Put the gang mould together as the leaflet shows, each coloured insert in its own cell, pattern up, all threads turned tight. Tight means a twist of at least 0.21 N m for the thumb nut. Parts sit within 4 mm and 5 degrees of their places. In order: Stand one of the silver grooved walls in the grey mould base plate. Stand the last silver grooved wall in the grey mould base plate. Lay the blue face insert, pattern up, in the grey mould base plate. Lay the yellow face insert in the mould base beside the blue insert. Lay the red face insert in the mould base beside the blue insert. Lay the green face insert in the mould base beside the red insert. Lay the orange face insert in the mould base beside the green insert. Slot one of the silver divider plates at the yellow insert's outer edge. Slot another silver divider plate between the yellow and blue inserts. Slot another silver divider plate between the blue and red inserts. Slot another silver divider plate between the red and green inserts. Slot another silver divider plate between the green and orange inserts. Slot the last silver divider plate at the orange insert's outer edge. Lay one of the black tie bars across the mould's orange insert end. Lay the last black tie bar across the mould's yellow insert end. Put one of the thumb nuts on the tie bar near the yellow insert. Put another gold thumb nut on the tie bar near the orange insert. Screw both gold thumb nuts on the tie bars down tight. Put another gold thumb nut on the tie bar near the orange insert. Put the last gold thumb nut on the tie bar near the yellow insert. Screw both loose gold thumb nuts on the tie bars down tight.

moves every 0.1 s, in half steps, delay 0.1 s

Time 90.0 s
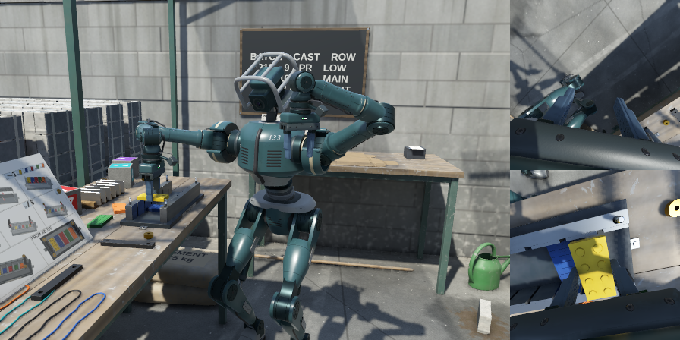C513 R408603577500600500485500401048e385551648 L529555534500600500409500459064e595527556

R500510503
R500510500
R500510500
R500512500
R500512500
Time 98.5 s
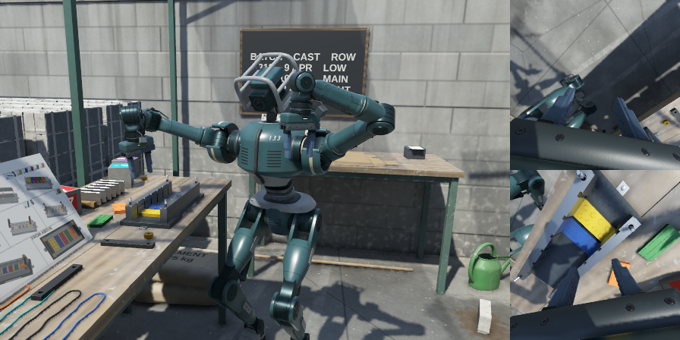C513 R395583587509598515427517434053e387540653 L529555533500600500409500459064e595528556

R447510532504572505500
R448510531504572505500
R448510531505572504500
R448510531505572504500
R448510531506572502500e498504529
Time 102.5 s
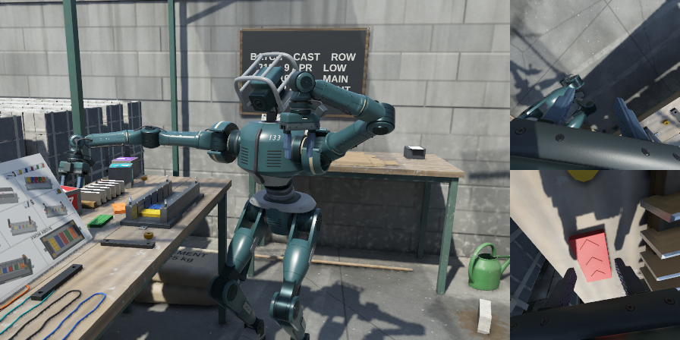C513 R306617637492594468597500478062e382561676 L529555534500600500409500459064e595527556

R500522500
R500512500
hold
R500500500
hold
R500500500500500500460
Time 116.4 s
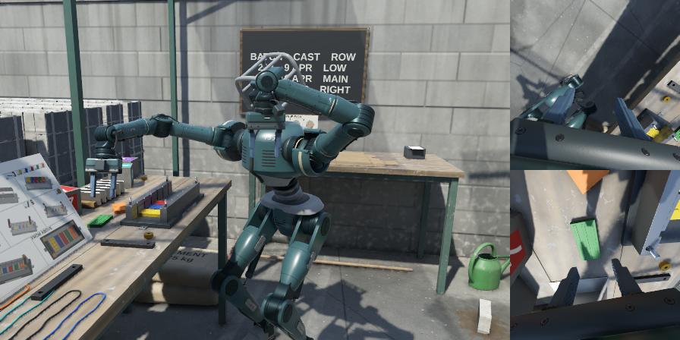C513 R366600568500594466600501500053e398546655 L504555534500600500402500482064e573527540

hold
R499500502
hold
R497508500500498500509
R493530502
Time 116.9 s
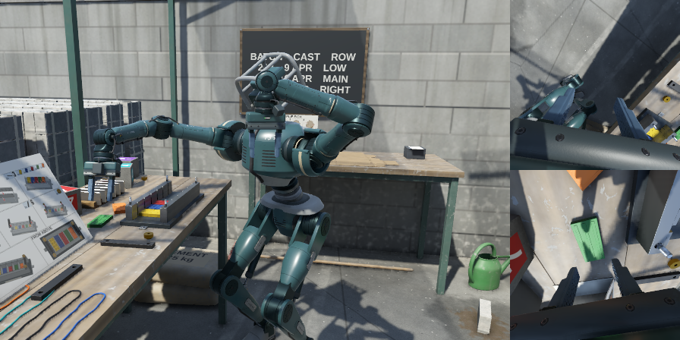C513 R365602567498594466600500497053e398547653 L504555534500600500402500482064e573527540

R492552501
R493564502500502500500
R497558500
R499544502
R500530500
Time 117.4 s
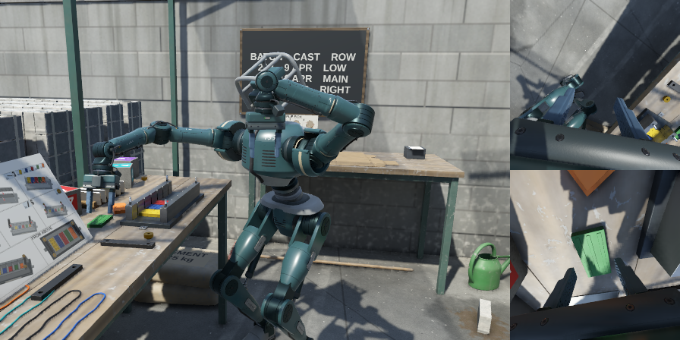C513 R363615567499594466600500497062e397554653 L504555534500600500402500482064e573527540

R500524500
R500520500
hold
hold
R501500498
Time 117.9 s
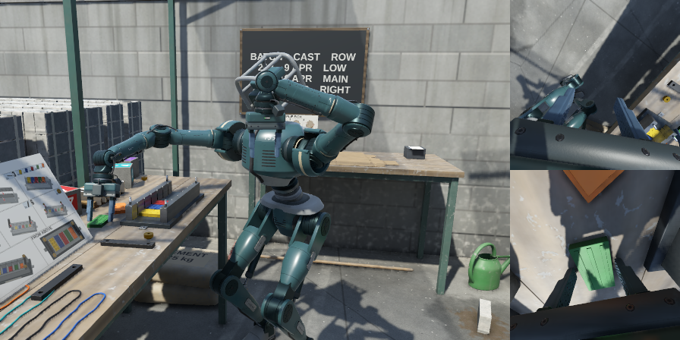C513 R363621567498594466600500497062e397556653 L504555534500600500402500482064e573527540

hold
hold
R499500502500500500460
R500500500500500500460
R500500500500500500460
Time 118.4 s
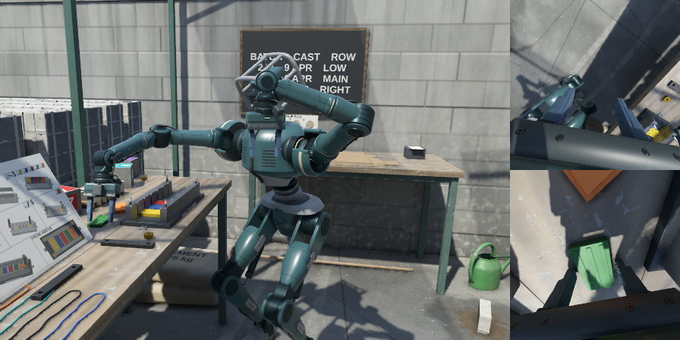C513 R363621567498594466600500497061e397556652 L504555534500600500402500482064e573527540

R500500500500500500460
R500498500500500500490
R500474500500500500490
R503444502500498500490
R511416511500492500500e499454517
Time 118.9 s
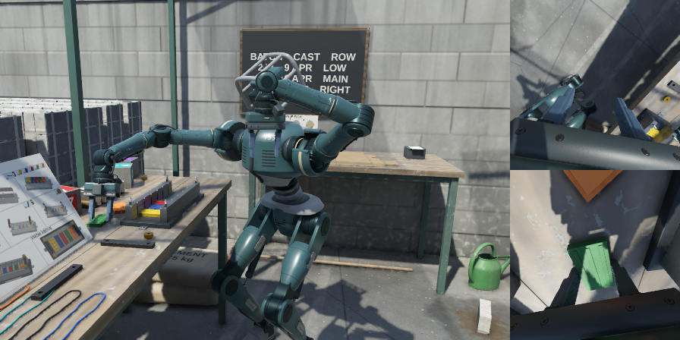C513 R363619567499594466600500497048e397556653 L503555534500600500402500482064e573527540

R521404522501484498500e501446528
R536408535501472498500
R551422552500460500500
R562442563500450500500
R572460574501444498500
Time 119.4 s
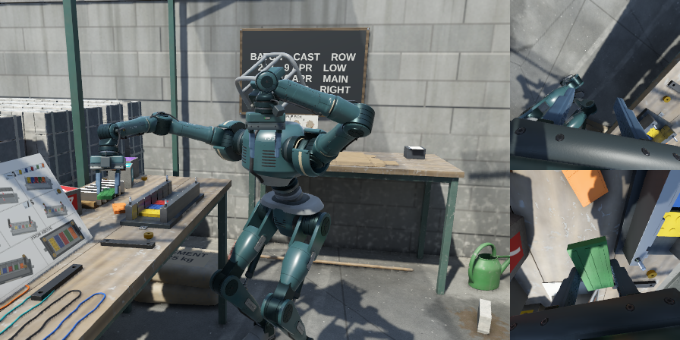C513 R371596575505594467598501517048e396543663 L504555534500600500402500482064e573528540

R577480577501440498500
R579492581501438498500
R579502584501438498500
R579508584501438498500
R577514583501438498500
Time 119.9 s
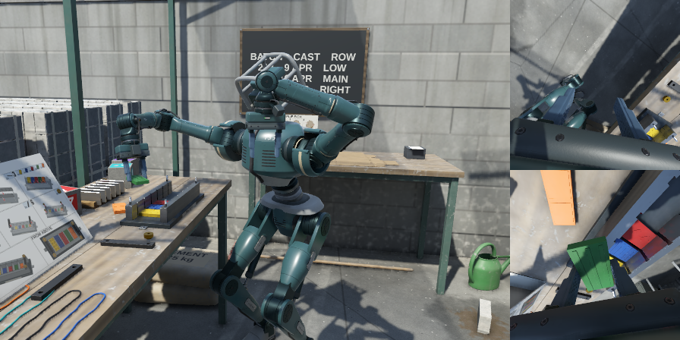C513 R392590596522594475574500567048e394543684 L504555534500600500402500482064e573528540

R577516583501436498500e504510556
R574520580501438498500
R571526575501444498500
R553536556501458498500
R530542533501476498500
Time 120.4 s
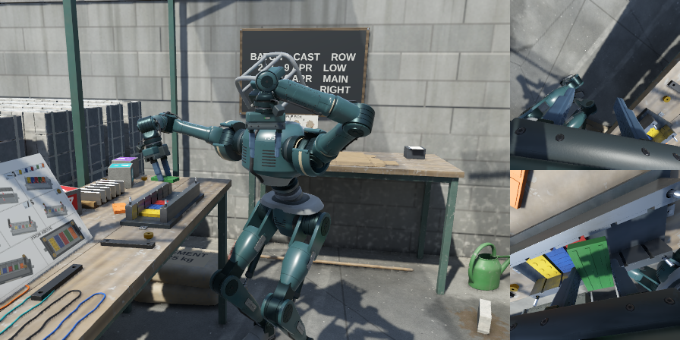C513 R412595618532594491527500596048e394547698 L504555534500600500402500482064e573527540

R513530515501488498500
R504512505500496500500
hold
hold
R500502500
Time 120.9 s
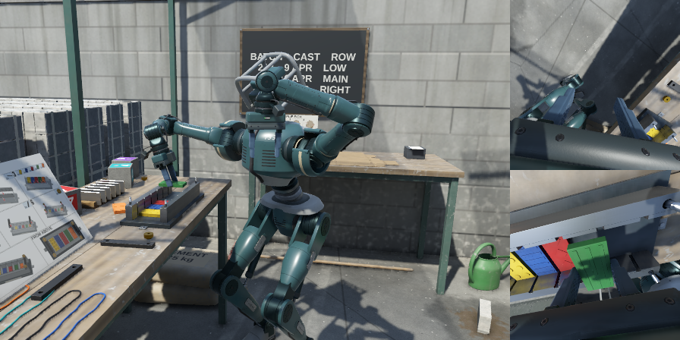C513 R416601623533594495516500599048e394550701 L504555534500600500402500482064e573527540

R500506500
R500510500
R500512500
R500510500
R500510500
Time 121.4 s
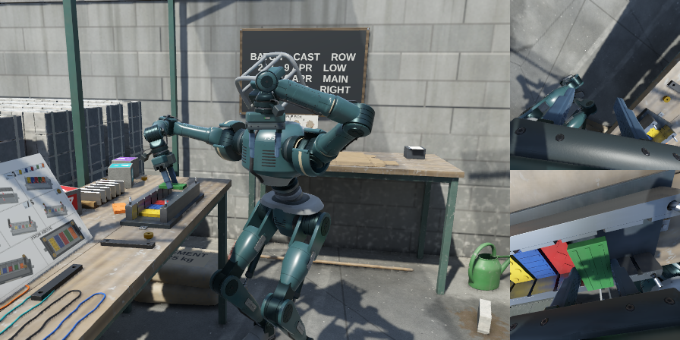C513 R416603623533594495516500599048e394551701 L504555534500600500402500482064e573527540

R500510500
R500500500
hold
hold
hold
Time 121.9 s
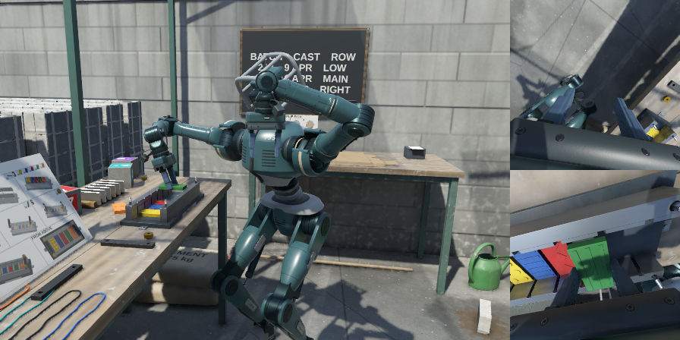C513 R416604623533594495516500599048e394551701 L504555534500600500402500482064e573527540

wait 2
R499502502499500502500
hold
R497502500
R498502499
hold
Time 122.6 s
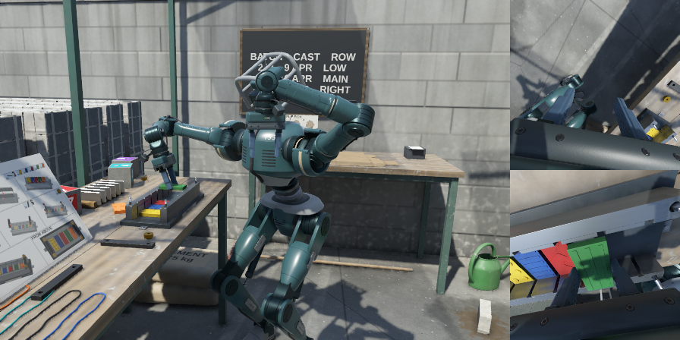C513 R416604623533594494516501599048e394551701 L504555534500600500402500482064e573527540

hold
R500492500
R500488500
R500490500
hold
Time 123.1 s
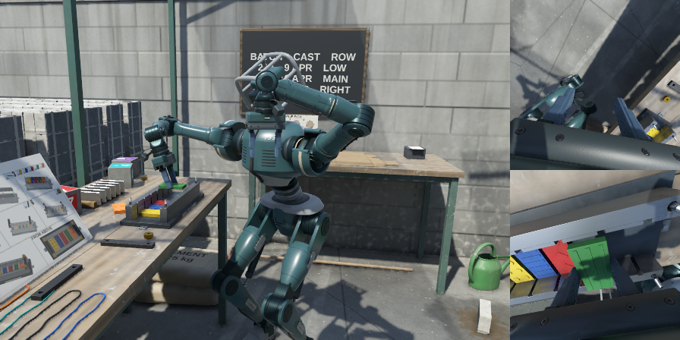C513 R416603623532594494516501599048e394551701 L504555534500600500402500482064e573527540

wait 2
R500502500
R503506500
R503510500
R503512500
R500512500
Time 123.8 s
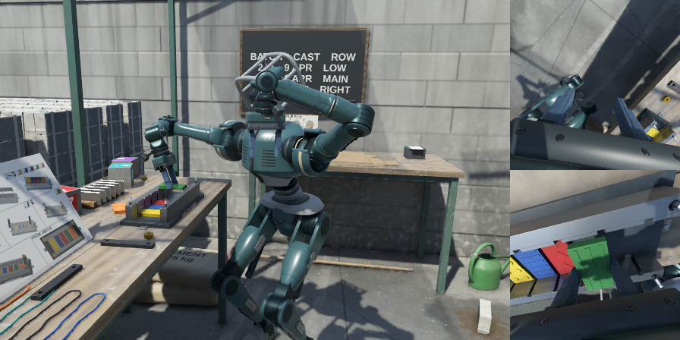C513 R416604623533594494516501599048e394551701 L504555534500600500402500482064e573527540

R500500500
hold
hold
hold
hold
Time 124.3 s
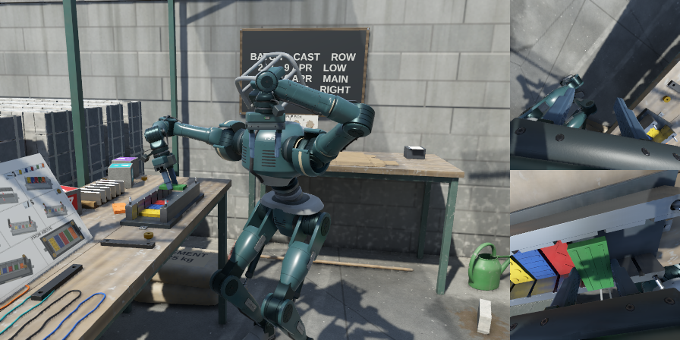C513 R416604623533594494516501599048e394551701 L504555534500600500402500482064e574527540

hold
R500500500502500501500
R499502502
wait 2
R500496500
R502490501
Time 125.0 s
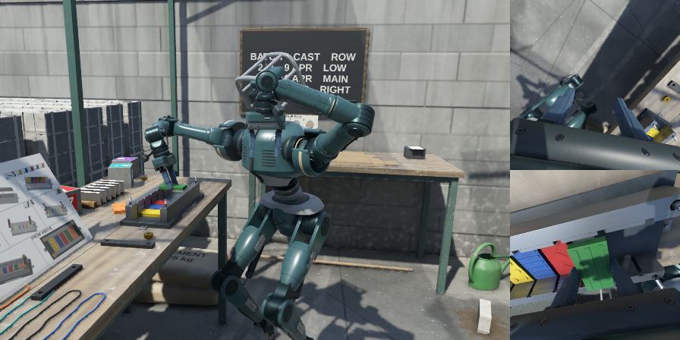C513 R416604623533594495516500599048e394551701 L504555534500600500402500482064e573527540

R500490500500500503500
R500496500
hold
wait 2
R500504500
R498508499
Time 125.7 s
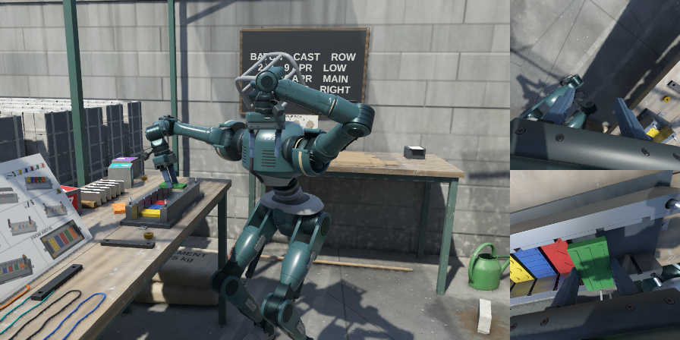C513 R416603623531595495516500599048e394551701 L504555534500600500402500482064e573527540

R498510499
R500512500
R500514500
R500498500
hold
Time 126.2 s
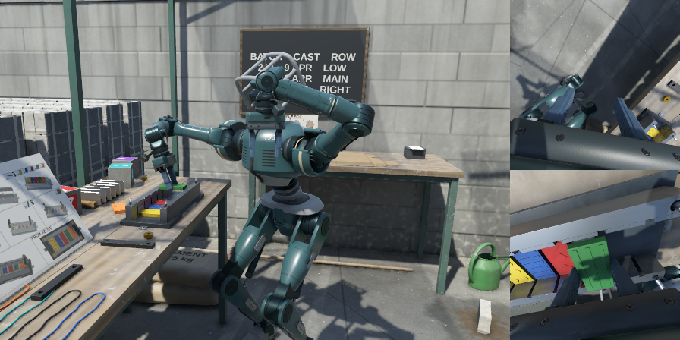C513 R416604623532594494516501599048e394552701 L504555534500600500402500482064e573527540

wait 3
R500500500
hold
R499502502
hold
R502502501
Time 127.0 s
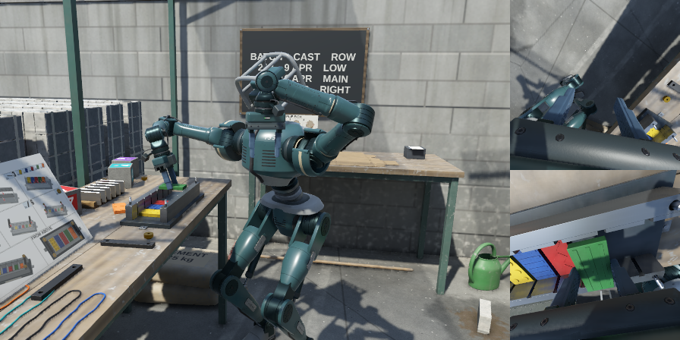C513 R416604623531595495516500599048e394551701 L504555534500600500402500482064e573527540

hold
hold
hold
R500504500
R500508500
R500512500
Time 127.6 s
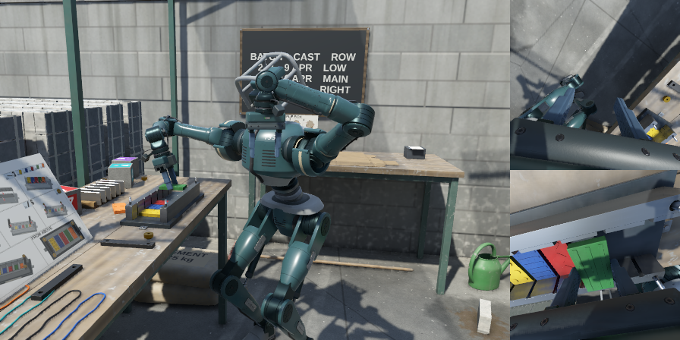C513 R416604623532595494516501599048e394551701 L504555534500600500402500482064e573527540

R500500500
hold
hold
hold
hold
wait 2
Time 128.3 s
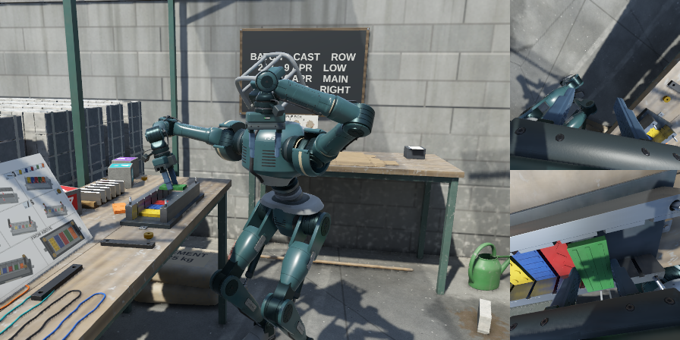C513 R416604623531595495516500599048e394552701 L504555534500600500402500482064e573527540

R497502500
hold
R500502500500500500500
R500502500
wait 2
R500494500
R500490500
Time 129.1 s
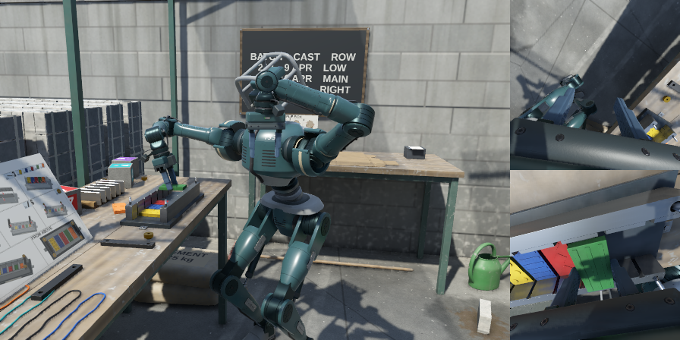C513 R416604623532595495516500599048e394552701 L504555534500600500402500482064e573527540

R500490500
hold
hold
hold
R500502500499500502500
R500506500501500506500
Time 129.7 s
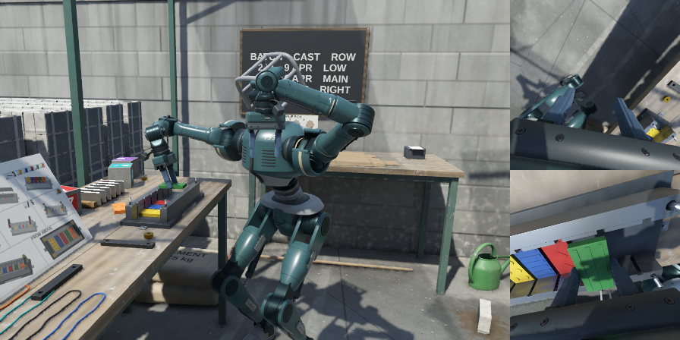C513 R416603623531595495516500599048e394551701 L504555534500600500402500482064e573527540

R500510500501500506500
R498510499500500503500
R500500500
hold
hold
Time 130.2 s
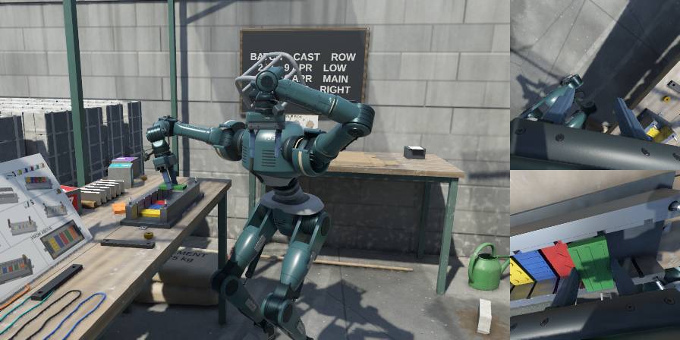C513 R416604623529596495516500599048e394551701 L504555534500600500402500482064e573527540

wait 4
R498502499
R498502499502500501500
hold
hold
R499496502
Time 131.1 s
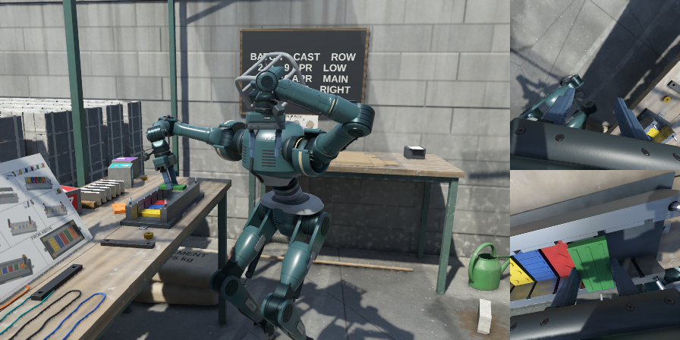C513 R416604623529596495515500599048e394551700 L504555534500600500402500482064e573527540

R499490502
hold
hold
hold
R498502499
R498506499499500502500
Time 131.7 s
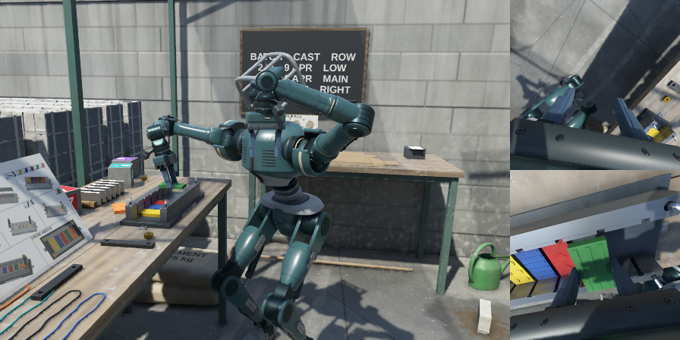C513 R416603623528596496516500599048e394551700 L504555534500600500402500482064e573527540

R500510500
R500510500
R500510500
R500512500
R500512500
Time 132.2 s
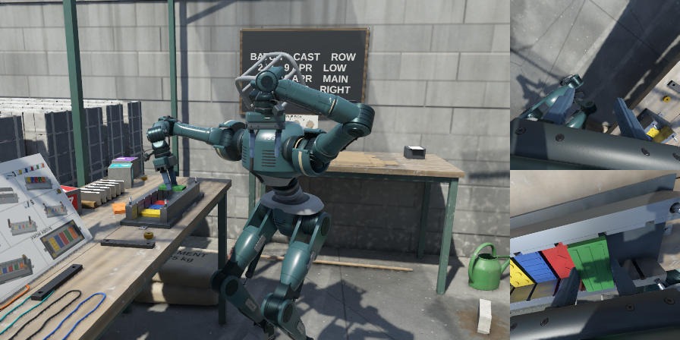C513 R416605623527596495516500599048e394552700 L504555534500600500402500482064e573527540

R500510500
R500510500
R500510500
R500510500
R500510500
